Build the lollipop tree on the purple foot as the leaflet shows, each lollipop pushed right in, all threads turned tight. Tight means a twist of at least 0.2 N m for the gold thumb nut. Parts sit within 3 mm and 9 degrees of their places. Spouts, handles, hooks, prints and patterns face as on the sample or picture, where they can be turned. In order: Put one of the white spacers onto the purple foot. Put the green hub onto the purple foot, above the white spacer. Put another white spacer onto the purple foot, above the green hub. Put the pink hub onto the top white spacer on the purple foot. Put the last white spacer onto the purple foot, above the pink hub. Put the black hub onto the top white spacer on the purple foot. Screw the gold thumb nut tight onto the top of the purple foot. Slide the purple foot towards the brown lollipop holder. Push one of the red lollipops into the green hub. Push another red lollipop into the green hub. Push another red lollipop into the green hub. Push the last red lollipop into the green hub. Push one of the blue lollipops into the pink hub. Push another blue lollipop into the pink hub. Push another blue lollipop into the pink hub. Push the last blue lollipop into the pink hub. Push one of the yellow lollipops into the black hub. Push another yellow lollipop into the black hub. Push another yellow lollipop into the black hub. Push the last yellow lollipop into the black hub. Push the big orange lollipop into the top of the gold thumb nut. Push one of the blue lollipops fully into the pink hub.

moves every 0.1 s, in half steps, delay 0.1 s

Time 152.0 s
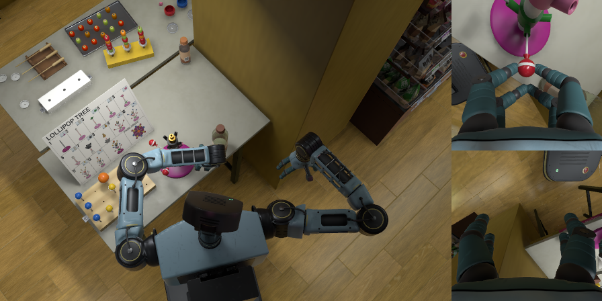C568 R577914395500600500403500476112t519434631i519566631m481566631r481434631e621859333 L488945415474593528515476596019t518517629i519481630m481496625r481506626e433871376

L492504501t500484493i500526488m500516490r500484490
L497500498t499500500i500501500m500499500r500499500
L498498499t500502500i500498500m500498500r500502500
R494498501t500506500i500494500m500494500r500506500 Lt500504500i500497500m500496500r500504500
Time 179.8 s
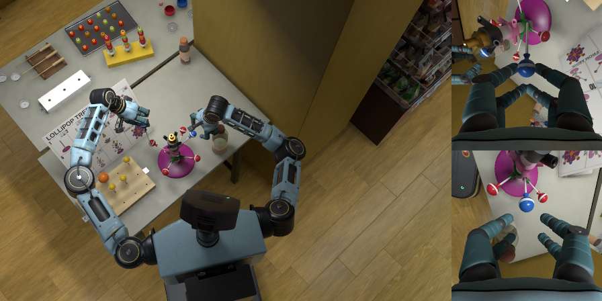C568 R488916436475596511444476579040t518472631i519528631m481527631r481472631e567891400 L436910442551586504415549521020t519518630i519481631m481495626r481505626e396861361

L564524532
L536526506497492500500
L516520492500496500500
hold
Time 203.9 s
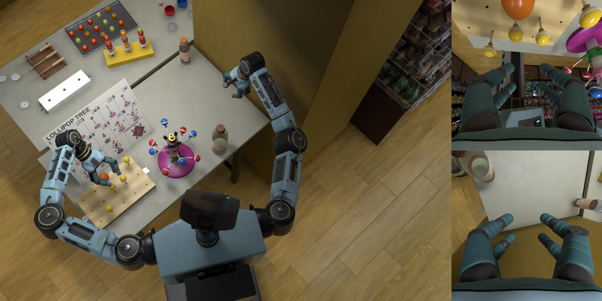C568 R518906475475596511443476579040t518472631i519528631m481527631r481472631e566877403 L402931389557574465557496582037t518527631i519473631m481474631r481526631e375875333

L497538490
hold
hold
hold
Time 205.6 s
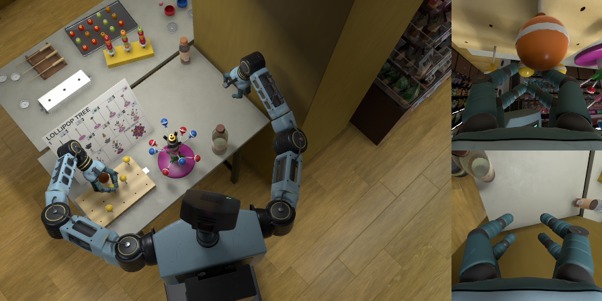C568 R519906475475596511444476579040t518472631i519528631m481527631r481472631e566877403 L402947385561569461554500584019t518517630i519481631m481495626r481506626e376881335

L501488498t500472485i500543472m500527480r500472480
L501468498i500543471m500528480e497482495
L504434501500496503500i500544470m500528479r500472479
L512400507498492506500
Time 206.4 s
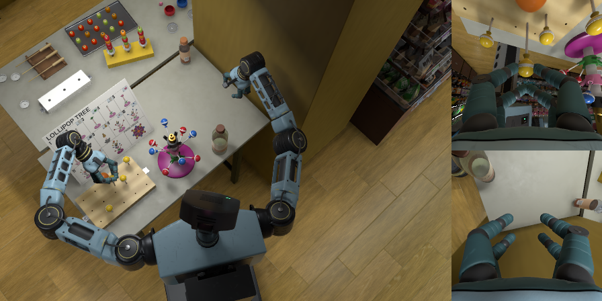C568 R519906475475596511443476579040t518472631i519528631m481527631r481472631e566877403 L407926390558574466544507590018t518516630i519481630m481495626r481505626e374874332

L603372588484432546500e530432559
L611380595486424547500
L616390598487416546500
L621396602490410545500
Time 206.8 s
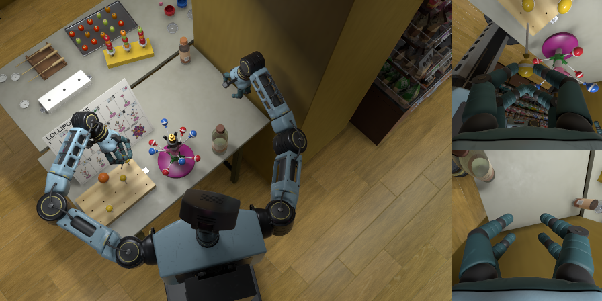C568 R519907475475596511444476579040t518472631i519528631m481527631r481472631e566877403 L422906404548585478507521598018t518516630i519482630m481495626r481505626e378864340

L624404604494408541500
L629412608496406538500
L632422611501408531500
L635432610503412528500
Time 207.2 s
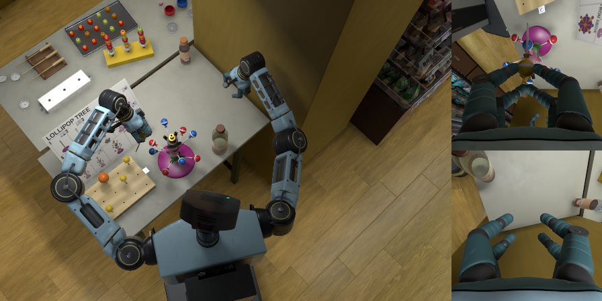C568 R519906475475596511444476579040t518472631i519528631m481527631r481472631e566878403 L441892421534594494456521587018t518516630i519482630m481495626r481505626e390852353

L635450610507422523500
L630472604508432519500
L608508582509448512500
L579538554507462508500i500545467m500530476
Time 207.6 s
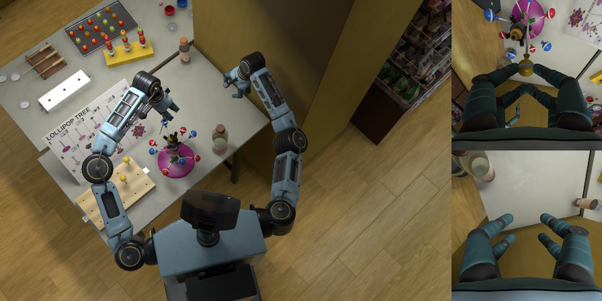C568 R519907475475596511444476579040t518472631i519528631m481527631r481472631e566878403 L461884439520598507423512563018t518516630i519482630m481495626r481505626e412844366

L544550524506476505500
L515546504
L502532494
Lt501476489i499540474m500525483r500475483
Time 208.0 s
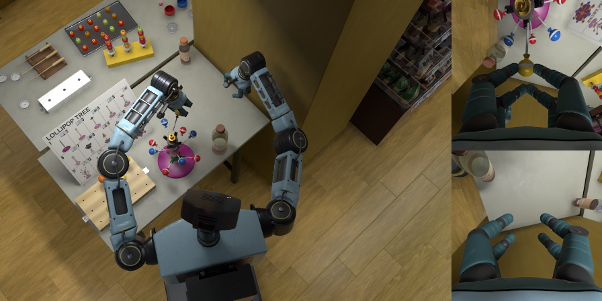C568 R519907475474596511444476579040t518472631i519528631m481527631r481472631e566878403 L469891444516598512415507552018t518516630i519482630m481495626r481505626e423845370

Lt501482493i499533482m500518490r500482490
L498502496t500488496i499525488m500510495r500490495
Li499525489m500510495r500490495
Lt500486495i499524489
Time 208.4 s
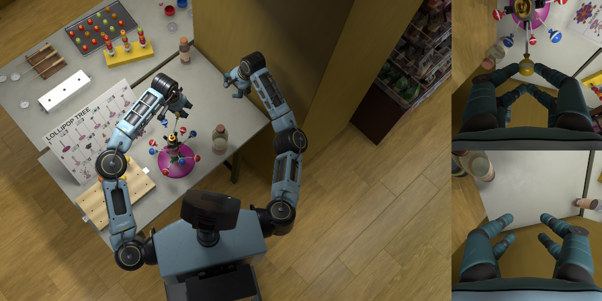C568 R519907475474596511444476579040t518472631i519528631m481527631r481472631e566878403 L469892443516598513415507552018t519517630i519482630m481495627r481506627e422846370

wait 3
L498498496
hold
hold
L503506502498500499500
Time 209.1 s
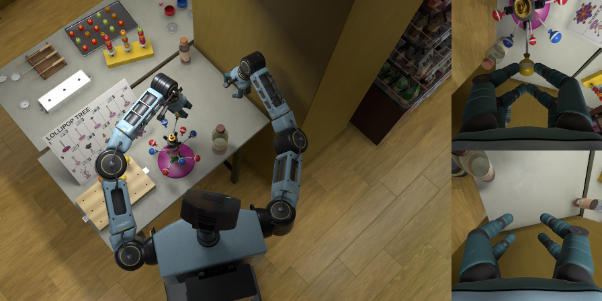C568 R519907475474596511444476579040t518472631i519528631m481527631r481472631e566878403 L469892443516598513415507552018t519517631i519482630m481495627r481506627e421846370

L505512509497498498500
L510518516
L509520517497496498500
L507520508
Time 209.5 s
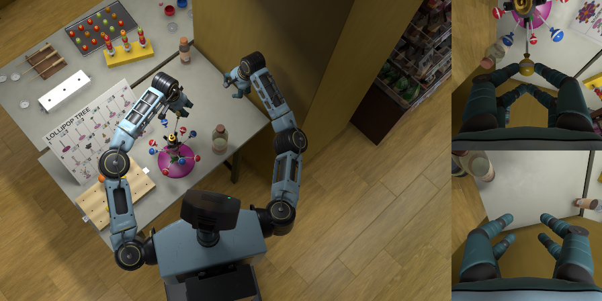C568 R519907475474596511444476579040t518472631i519528631m481527631r481472631e566878403 L470894445517598511414509551018t519517631i519482630m481495627r481506627e424847371

L501518498
L496518489
L491518485500498497500
L491524483
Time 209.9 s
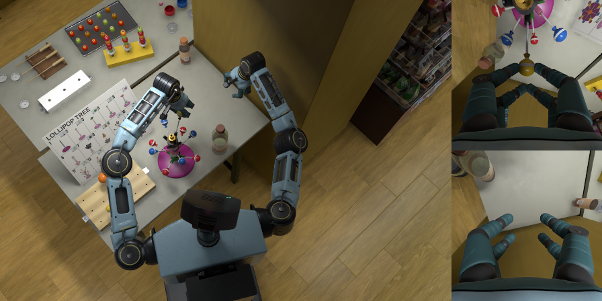C568 R519907475474596511444476579040t518472631i519528631m481527631r481472631e566878403 L470898445518598511414510550018t519517631i519482630m481495627r481506627e424849371

L488528480498498496500t500484494i500526487m500513493r500487493e474504495
L488532480498498496500t500481492i500531484m500517490r500483490
L488530480t500478490i500535480m500521487r500479487
L491522483t500475488i500538476m500525483r500476483
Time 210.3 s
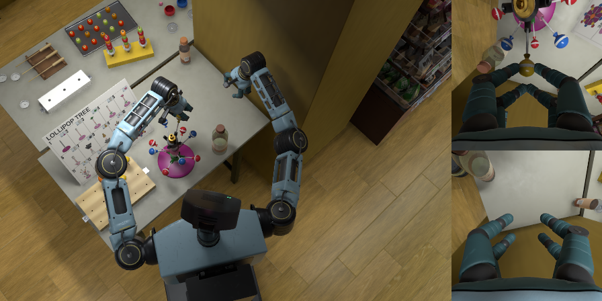C568 R519907475474596511444476579040t518472631i519528631m481527631r481472631e566878403 L469901443519598510414512549018t519517630i519483630m481495627r481505627e421849371

Lt500472486i500541472m500528479r500472479
L495516491t501469482i500544469m500530475r500469475
hold
hold
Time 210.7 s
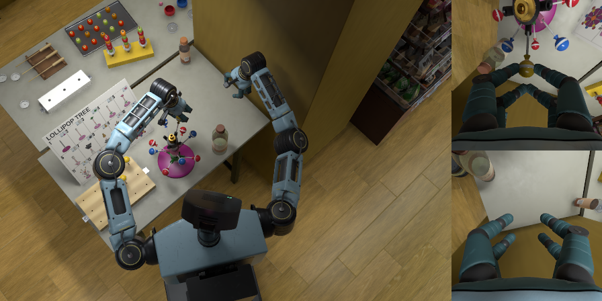C568 R519907475474596511444476579040t518472631i519528631m481527631r481472631e566878403 L469901443520597510413512549017t518516630i519483630m481495627r481505627e419849370

hold
L495506493t500484493i500525488m500517489r500483489
L494500495t499500500i500501500m500500501r500499500
L494498498t500502500i500498500m500498500r500502500
Lt500504500i500497500m500496500r500504500
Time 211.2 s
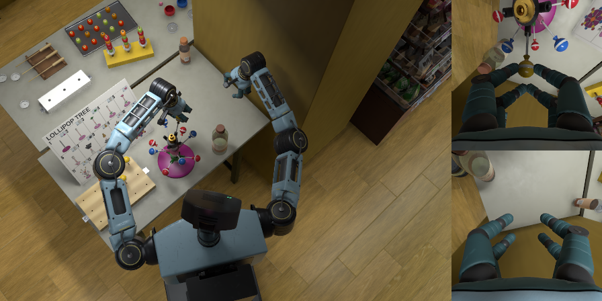C568 R519907475474596511444476579040t518472631i519528631m481527631r481472631e566878403 L468901442520598510413513548020t517517630i519481630m481494628r481506627e419849370

Lt501510500i500491500m500486501r500514501
L500496497t501511501i500490500m500484503r500516503
L500486500t501506501i500492500m500485503r500515503
L499472502t500501501i500499500
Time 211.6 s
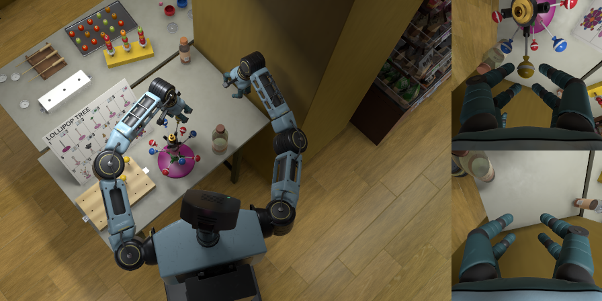C568 R519907475474596511443476579040t518472631i519528631m481527631r481472631e566878403 L468901443520598510413513549039t518527630i519472631m481481629r481519629e419849370

L498454506i500502500m500495501r500505501
L495442506t500499500m500497501r500503501
L478450498500506497500
L454468484501512496500
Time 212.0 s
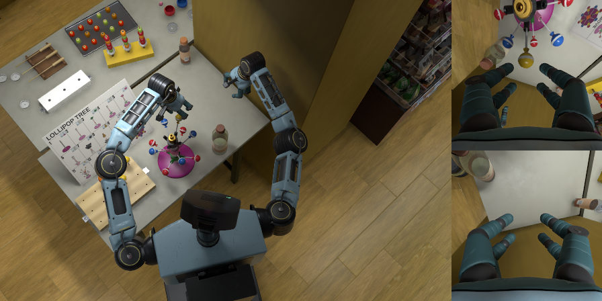C568 R519907475474596511444476579040t518472631i519528631m481527631r481472631e566878403 L468894444520598510414513549038t518527631i519473631m481475631r481526631e421847370

L419496467503524492500m500499500
L389522451507538488500
L367548439509552482500
L361564432512564479500
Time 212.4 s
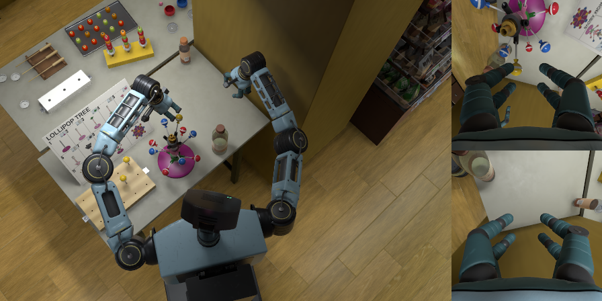C568 R519907475474596511444476579040t518472631i519528631m481527631r481472631e566878403 L456894440525596509422515560037t519526631i519473631m481474631r481526631e411847367

L359578428516572477500
L361586427520576475500
L366596428524576473500
L373604429525574471500
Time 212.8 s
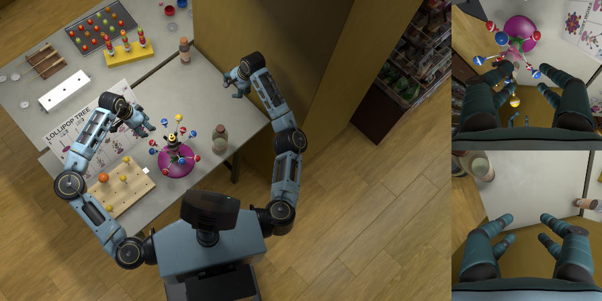C568 R519906475474596511444476579040t518472631i519528631m481527631r481472631e566878403 L432907428542591504456516588037t519526631i519473631m481473631r481526631e387860352

L383614432528570471500
L398622436528564474500e462566448
Re499492502 L422624447526552477500
L448618459521540483500
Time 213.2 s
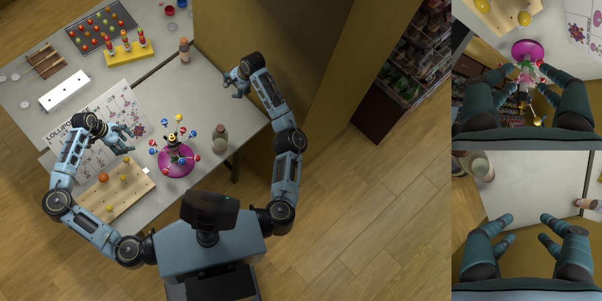C568 R519906475475596511444476579040t518472631i519528631m481527631r481472631e566878403 L417923419555584500488508599037t519526631i519473631m481473631r481526631e380869344

L475594473514526488500
L494568482509516495500
L502538491
L504518495
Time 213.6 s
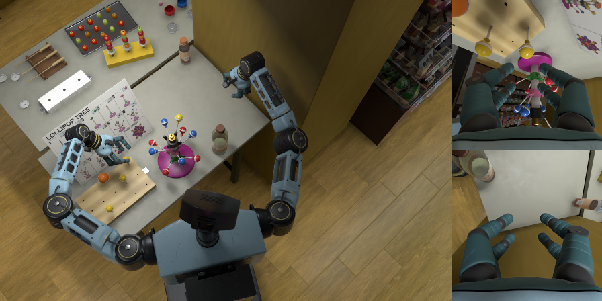C568 R519906475475596511444476579040t518472631i519528631m481527631r481472631e566877403 L412938415560580498503501600037t519526631i519473631m481473631r481526631e379876341

hold
hold
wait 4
L504498501
hold
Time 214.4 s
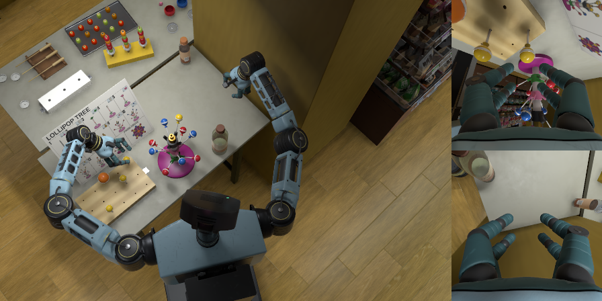C568 R519906475475596511444476579040t518472631i519528631m481527631r481472631e566877403 L412939415560580498504500600037t519526631i519473631m481473631r481526631e379877341

hold
hold
hold
L505514497
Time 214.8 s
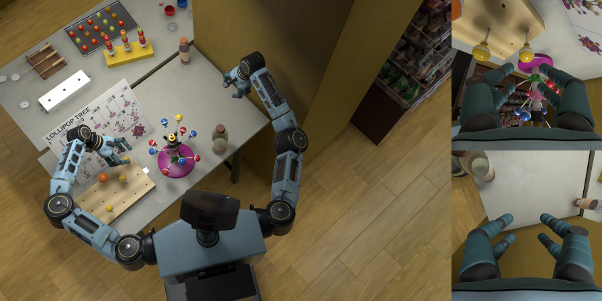C568 R519907475475596511444476579040t518472631i519528631m481527631r481472631e566877403 L413939415560580498504500600037t519526631i519473631m481473631r481526631e379877342

L511528496
L515542497
L515544497t500494500i500505500m500506500r500494500
L512534497t500488500i500511500m500512500r500488500
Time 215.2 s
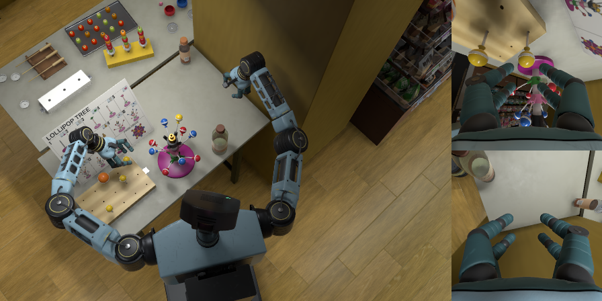C568 R519906475475596511444476579040t518472631i519528631m481527631r481472631e566877403 L414943415560580498504500600037t519526631i519473631m481473631r481526631e380878342

L507520498i500511500
Lt500497499i500505499m500506498r500494498
Lt500488494i500521491m500519491r500481491
Lt500477488i500536480m500533480r500467480
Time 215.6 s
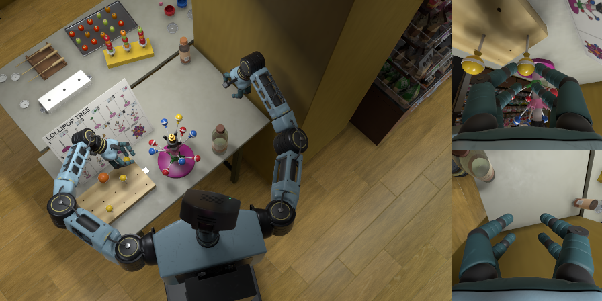C568 R519906475475596511444476579040t518472631i519528631m481527631r481472631e566877403 L415947415560580498504500600022t518518631i519480631m481485630r481515630e380880343

L501500498t500471483i500542471m500537473r500463473
L501490498i500542471m500529478r500472478
L502476497t500471484i500544470m500529478r500471478
L503446500
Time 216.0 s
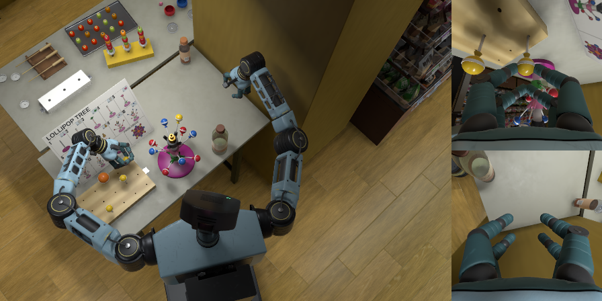C568 R519907475475596511444476579040t518472631i519528631m481527631r481472631e566877403 L415946415560580498504500600018t518516629i519481630m481495626r481505626e380880343

L504418501498496496500
L513388513494486488500
L525368527486474479500
L538356540477462467500
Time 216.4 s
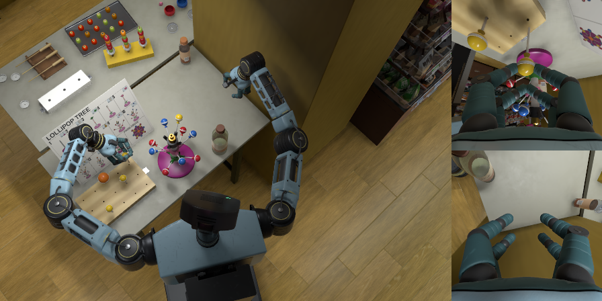C568 R519906475475596511444476579040t518472631i519528631m481527631r481472631e566877403 L417931417564577499498503600018t518516629i519481630m481495626r481505626e379875341

L547352547469456458500
L555354553463452453500
L561356555460452451500
L568366556461458452500
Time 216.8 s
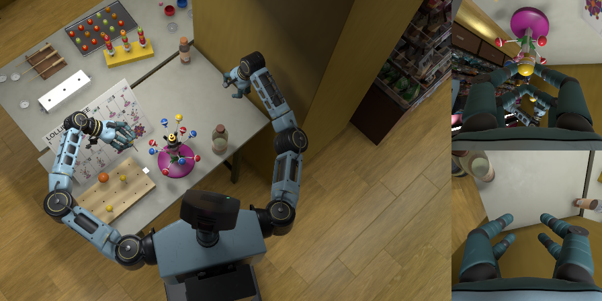C568 R519907475475596511444476579040t518472631i519528631m481527631r481472631e566877403 L423911424577564504479519596018t518516629i519481630m481495626r481505626e380872344

L571382553465464457500e526480541
L568414543473474466500
L562448531480482477500
L550482514
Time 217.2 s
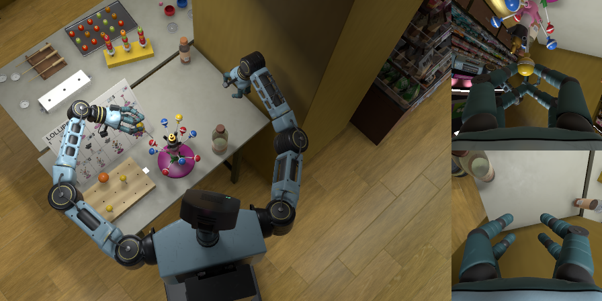C568 R519906475475596511444476579040t518472631i519528631m481527631r481472631e567876403 L434894432587548509469542585018t518516629i519481630m481495626r481505626e384869349

L536504503
L521510496
Lt501472485i500544468r500471477
hold
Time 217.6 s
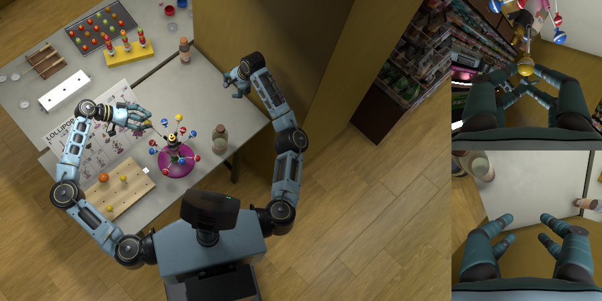C568 R519907475475596511444476579040t518472631i519528631m481527631r481472631e567876403 L440893433589545510468546583018t518516629i519481630m481495626r481505626e385870351

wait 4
L501500496
hold
hold
hold
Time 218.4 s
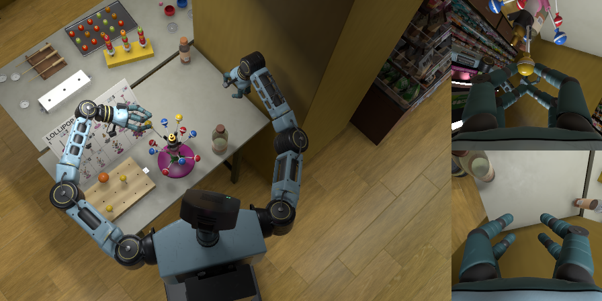C568 R519907475475596511444476579040t518472631i519528631m481527631r481472631e567876403 L440894433589544510468546583018t519516629i519481630m481495626r481505626e385870351

L504500501501498496500
L508500506502498494500
L512504504
L513508500501498496500
L514514495
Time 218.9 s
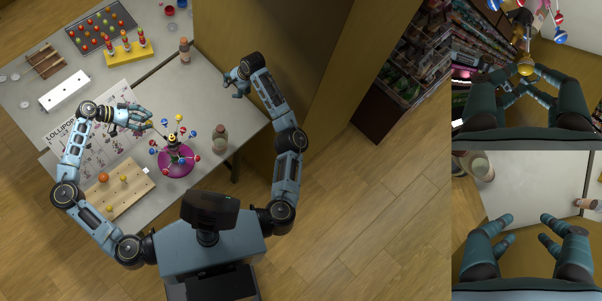C568 R519906475475596511444476579040t518472631i519528631m481527631r481472631e567876403 L441894434590542511468546583018t519516629i519481630m481495626r481505626e385871351

L512518491
L514524488503498500500
L518528486
L521530486504498498500
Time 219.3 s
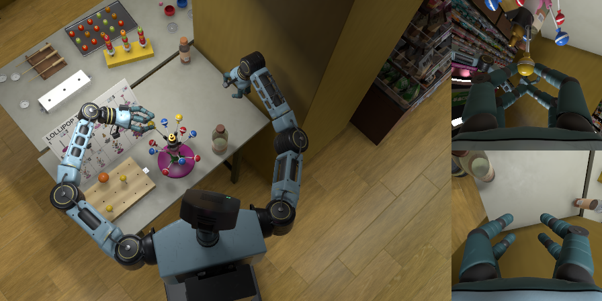C568 R519906475475596511443476579040t518472631i519528631m481527631r481472631e567876403 L442896433590541512468546583018t519516629i519481630m481495626r481505626e384872350

L520530488
L517524491
Lt499472486
Lt500471484i500544470
